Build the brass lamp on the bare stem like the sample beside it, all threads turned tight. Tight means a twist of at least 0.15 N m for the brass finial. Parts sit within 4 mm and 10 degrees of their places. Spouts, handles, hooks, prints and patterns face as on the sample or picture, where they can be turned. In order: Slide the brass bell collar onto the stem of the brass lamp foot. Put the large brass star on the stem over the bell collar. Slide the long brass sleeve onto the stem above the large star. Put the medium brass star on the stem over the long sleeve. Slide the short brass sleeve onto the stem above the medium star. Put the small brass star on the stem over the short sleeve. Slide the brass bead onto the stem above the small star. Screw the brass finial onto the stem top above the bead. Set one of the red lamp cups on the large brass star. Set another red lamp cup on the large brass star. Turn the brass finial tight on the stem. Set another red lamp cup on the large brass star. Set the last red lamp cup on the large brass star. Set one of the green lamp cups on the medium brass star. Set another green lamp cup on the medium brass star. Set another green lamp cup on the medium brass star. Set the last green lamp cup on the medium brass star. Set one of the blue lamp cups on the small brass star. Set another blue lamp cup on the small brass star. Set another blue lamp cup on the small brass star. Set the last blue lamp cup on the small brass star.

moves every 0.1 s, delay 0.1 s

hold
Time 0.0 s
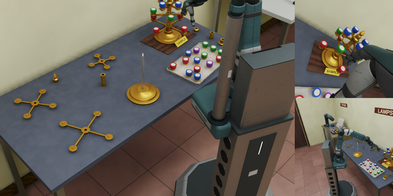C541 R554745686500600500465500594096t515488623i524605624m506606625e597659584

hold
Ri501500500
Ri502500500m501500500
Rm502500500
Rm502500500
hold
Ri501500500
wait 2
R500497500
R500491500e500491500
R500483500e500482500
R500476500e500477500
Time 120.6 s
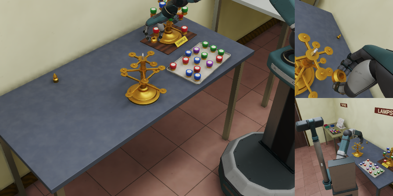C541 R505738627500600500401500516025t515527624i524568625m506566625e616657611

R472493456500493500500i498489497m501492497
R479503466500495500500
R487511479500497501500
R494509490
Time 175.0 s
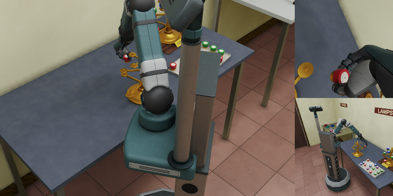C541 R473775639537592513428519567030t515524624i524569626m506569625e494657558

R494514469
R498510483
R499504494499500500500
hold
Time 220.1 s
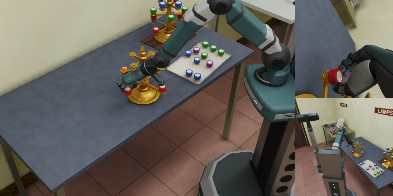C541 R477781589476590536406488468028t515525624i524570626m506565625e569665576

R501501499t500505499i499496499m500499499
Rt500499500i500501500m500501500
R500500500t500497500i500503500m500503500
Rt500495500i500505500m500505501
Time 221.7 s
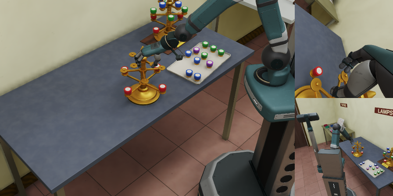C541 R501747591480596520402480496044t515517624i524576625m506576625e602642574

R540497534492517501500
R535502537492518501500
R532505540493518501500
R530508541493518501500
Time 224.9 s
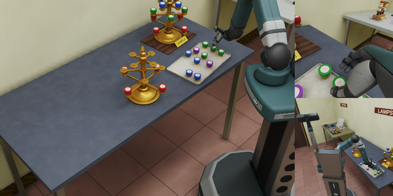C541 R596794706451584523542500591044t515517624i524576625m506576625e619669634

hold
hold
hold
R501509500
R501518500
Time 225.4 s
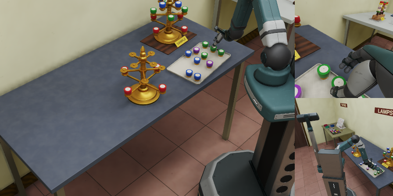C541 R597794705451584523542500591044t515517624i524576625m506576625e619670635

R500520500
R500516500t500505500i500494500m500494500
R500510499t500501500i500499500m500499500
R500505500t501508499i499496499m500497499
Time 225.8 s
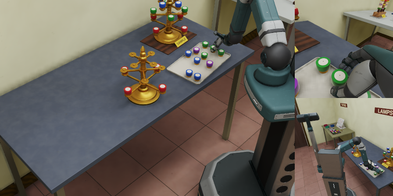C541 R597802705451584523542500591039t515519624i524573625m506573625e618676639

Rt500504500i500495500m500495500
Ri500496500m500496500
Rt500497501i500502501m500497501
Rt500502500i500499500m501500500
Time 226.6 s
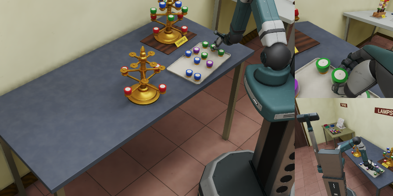C541 R597797705451584523542500591031t515524624i524570625m506570625e619672636

R486468484500497500500t501513497
R477472475500494500500t501515497i499491499m500492498
R471476467500492500500t501518496i499491498m499491497
R466480462500491500500t502519495i499490498
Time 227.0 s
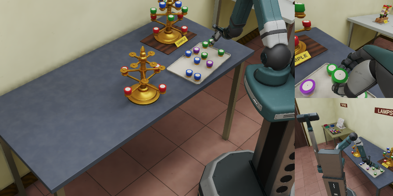C541 R588785695449584519535500594030t515524624i524570625m506569625e616661626

R465482460500490500500
R464484460500490500500
R464484460500489500500
R463484460500489500500
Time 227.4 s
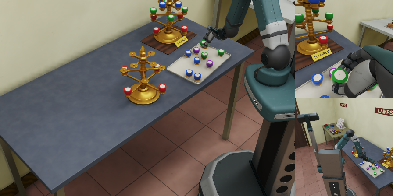C541 R574778679447584512521499598030t515524624i524569625m506569625e611654615

R463484460499489500500
R463485460499488500500
R463485460500488500500
R463484460500487501500
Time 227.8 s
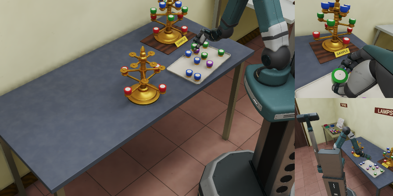C541 R560772662446584502504500600030t515524624i524569625m506569625e608648604

R463484459500487501500
R463485459499487500500
R463485459499487500500
R463484459500487501500
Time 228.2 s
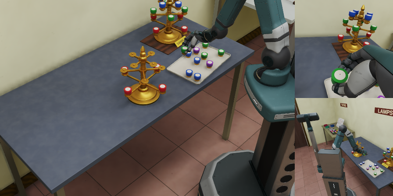C541 R547766648447584493488500599030t515524624i524569625m506569625e608645596

R463484459500487501500
R463485458499487500500
R463486458499487500500
R464487458500487500500
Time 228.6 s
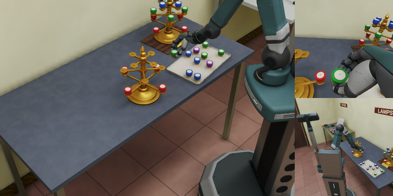C541 R532760631449584483469500595030t515524624i524569625m506569625e608642587

R466491460500487500500
R472498468500490501500
R480506478499494501500
R489506489
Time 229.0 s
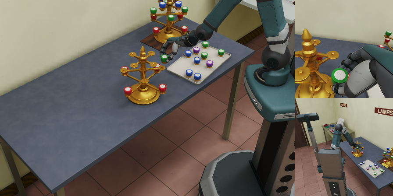C541 R520758616452584475454500589030t515524624i524569625m506569625e604643582

R495502496500499500500
R499500498
hold
hold
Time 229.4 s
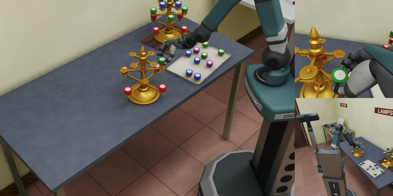C541 R519759615452584474453500588030t515524624i524569625m506569625e603643582

R500500500500500500500
R500503501
R500507501
R499510501
R500511501
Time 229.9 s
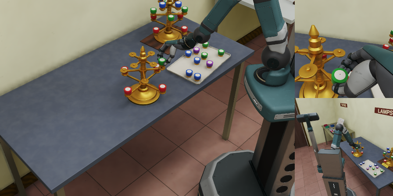C541 R518761615452584475453500588030t515524624i524569625m506569625e601644584

R500509501
hold
hold
Rt501514497i499493498m500494498
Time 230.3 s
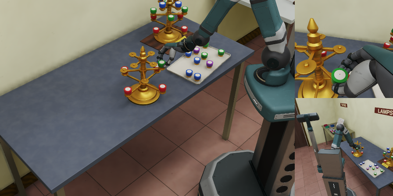C541 R518763615452584475453500588030t515524624i524569625m506568625e599645585

R500500500t500505499i500497499m500498499
Rt500499500i500501500m500501500
R500498500t500497500i500503500m500503500
R500491500t500495500i500505500m500505500
R501482499t500493500i500507500m500508500
R503479497501499499500t500495500m500506500
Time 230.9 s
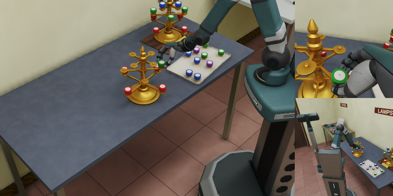C541 R518761615452584475453500588038t515520624i524574625m506572625e602643583

R506480493502496498500t500499500i500502500m500503500
R511481486504493496500
R515481481505491495500t500501500
R514485482505491496500
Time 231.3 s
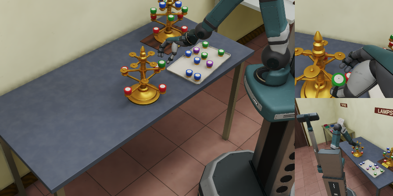C541 R522753611457587475447498585045t515517624i524577625m506577625e613639577

R510490486504493497500
R505495492502496498500
hold
hold
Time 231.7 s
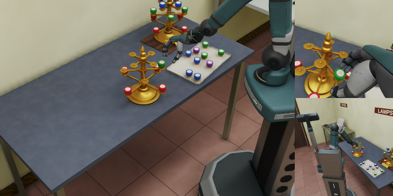C541 R526749606463590476440496580045t515517624i524577625m506577625e619638574

hold
hold
B495500498
B487500495
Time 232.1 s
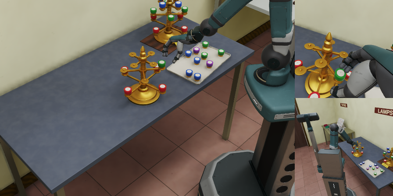C541 R526749606463590476440497580045t515517624i524577625m506577625e619638574

B478500493
R502499500500500500500 B469500491
B461500488
B453501484
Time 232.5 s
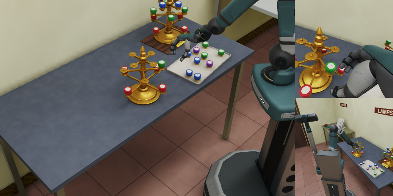C541 R537749611463590477442497582045t515517624i524577625m506577625e627638576

B446501481
B440501479
R501499501 B436501478
B432501475
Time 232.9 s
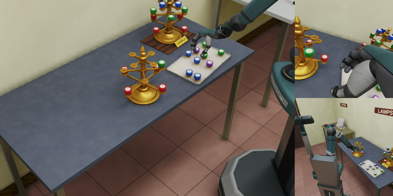C541 R567749621461590480448497585045t515517624i524577625m506577625e657638580

B430502475
B429502474
B429502475
B430501476
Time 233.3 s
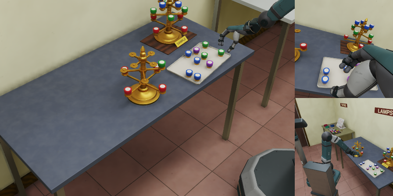C541 R602749630460590483455497589045t515517624i524577625m506577625e687638582

B433501476
B437501476
B441501477
B447501481
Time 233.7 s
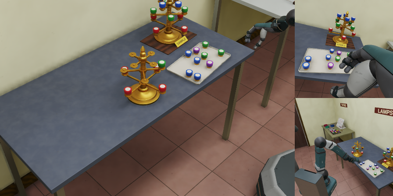C541 R633749635458590485461497592045t515517624i524577625m506577625e715638582

B454501483
R499501499 B462501486
B470501490
R499500500 B479500494
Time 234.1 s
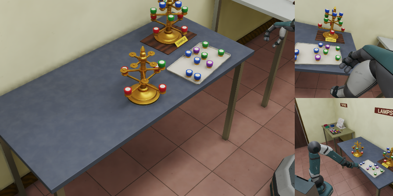C541 R651749638458590487465497594045t515517624i524577625m506577625e729638581

B489500497
B499500497
B509500491
B520500483
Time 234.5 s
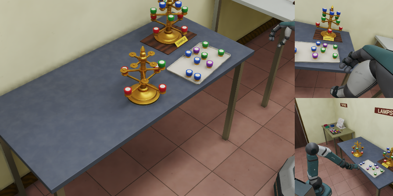C541 R655749638458590488466497594045t515517624i524577625m506577625e734638581

B531500474
R499501501 B540499466
B549498458
B556498454
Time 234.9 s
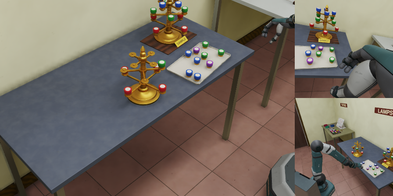C541 R646749651457590492474497597045t515517624i524577625m506577625e719638587

B562497452
R499501501 B566497449
B569497447
B569497447
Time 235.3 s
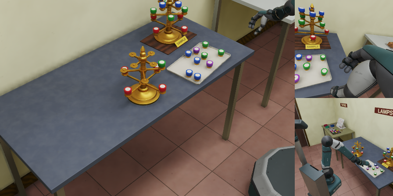C541 R632749673456590498489497599045t515517624i524577625m506577625e696638599

B567496447
B564497450
B558497456
B552498461
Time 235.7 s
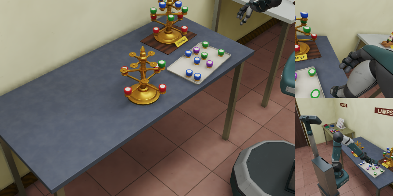C541 R623749695456590504502497600045t515517624i524577625m506577625e679638611

B544498467
B534499475
R501499499 B524499482
B513499491
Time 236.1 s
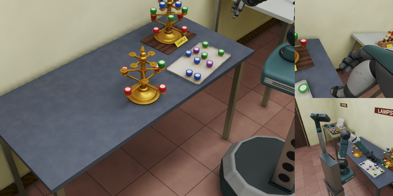C541 R618749711457590508511497599045t515517624i524577625m506577625e664638623

hold
hold
hold
R499500500
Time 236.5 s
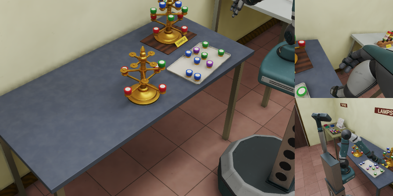C541 R618749712457590508512497599045t515517624i524577625m506577625e662638625

hold
hold
hold
R493508501500495497500 B500500500
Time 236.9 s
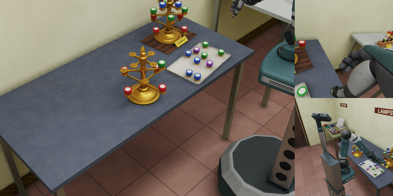C541 R618749712457590508512497599045t515517624i524577625m506577625e662638625

R485517503501490494500
R479524504501487491500
R476528504501485490500
R474529503501484490500
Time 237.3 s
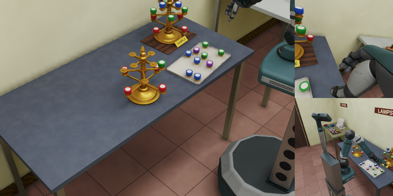C541 R610758713467594502494495600045t515517624i524577625m506577625e656641635

R473529503502484490500
R473529503502484490500
R474529503502484490500
R474530503502483490500
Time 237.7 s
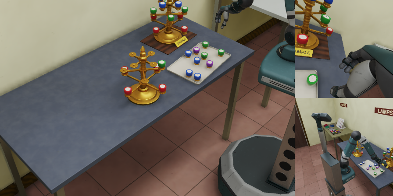C541 R600771715482598498470496595045t515517624i524577625m506577625e646648647

R473531502503483491500
R473533502503484491500
R475534502502485492500
R480534502502488493500
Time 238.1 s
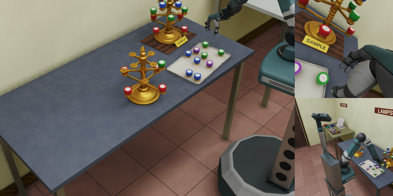C541 R590785716496600499447499585045t515517624i524577625m506577625e636657657

R486531501501492496500
R493519500501496498500
hold
hold
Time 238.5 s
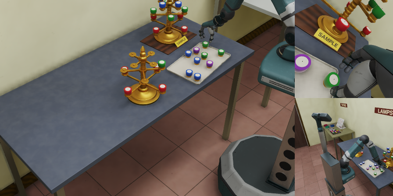C541 R586794717500600500441500581045t515517624i524577625m506577625e631664662

hold
R499508500500500500500
R499516499
R499518499
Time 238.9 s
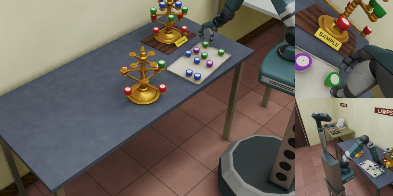C541 R586797716500600500441500581045t515517624i524577625m506577625e630666663

R500514500t500506500i500494500m500495500
R500509500t500502500i500499500m501500500
Rt500508499i499497500m500497500
R500501500t500504500i500495500m500496500
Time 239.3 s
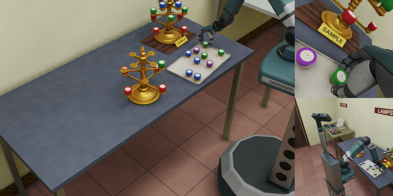C541 R586801716500600500441500581039t515521624i524574625m506575625e628669665

Ri500495500m500491500
Rt500502500i500499500m500496500
Rt500499500i500499500m500501500
R500498500t501508498i499496499m500499499
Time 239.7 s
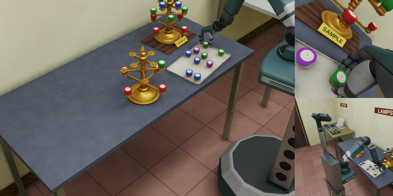C541 R586801716500600500441500581034t515523624i524572625m506571625e628669665

R500486500t501514497i499492498m500495498
R499473499t501517496i499491498m500493498
R493465493500498500500m500493498
R484464486500495500500t501516496i499491498m500492498
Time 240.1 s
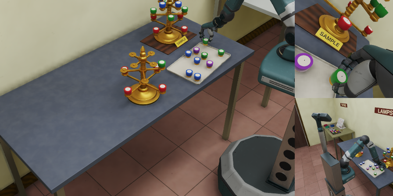C541 R585792715500600500440500580030t515525624i524570625m506570625e631662660

R474468478500492500500t502518496i499490498
R467473471500490500500
R462477466500489500500
R461478465499489500500
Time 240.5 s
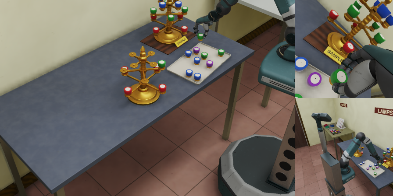C541 R572780704500600501430500571030t515525624i524570625m506570625e630655650

R460479465499490500500
R460480464500489500500
R460481464500489501500
R460481463500490501500
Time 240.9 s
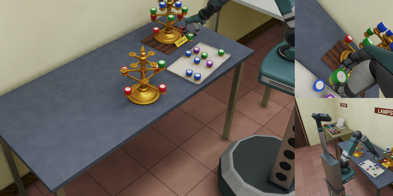C541 R556771690500600501419500559030t515525624i524570625m506570625e628653641

R460481464499490500500
R460480464500490500500
R460481463500490500500
R461481463500490500500
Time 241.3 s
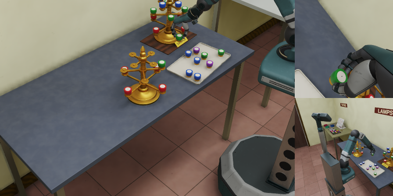C541 R539763676500600500411500546030t515525624i524570625m506570625e624652634

R461481464500491500500
R461481464500492501500
R461481463500492501500
R461481463500492500500
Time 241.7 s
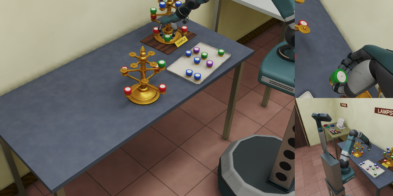C541 R522755661500600500406500534030t515525624i524570625m506570625e620654629

R461481464500492500500
R461481464500492500500
R461481464500493500500
R462481464500493501500
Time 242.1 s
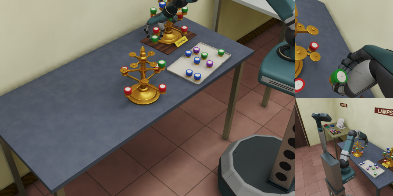C541 R506747646501600500403501523030t515525624i524570625m506570625e613658625

R461481464500493501500
R461483463500493501500
R461487463500494500500
R461491462500494500500
